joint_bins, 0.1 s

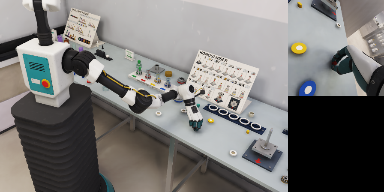R joints 8 55 62 21 -95 114, 252 -726 15, 0 0 -100, -71 -71 -1, 9, tips 15 33 125, 24 56 126, 6 57 126, -10 41 64, -21 39 58. Torso joints 391. Base. Camera -993 -837 1017, 79 27 -55, 34 -94 2

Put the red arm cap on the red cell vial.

128 128 128 128 128 128 0 128 128 128 128 128 128 128 128 128 128 128 128 128 128 128 128 128 128 128
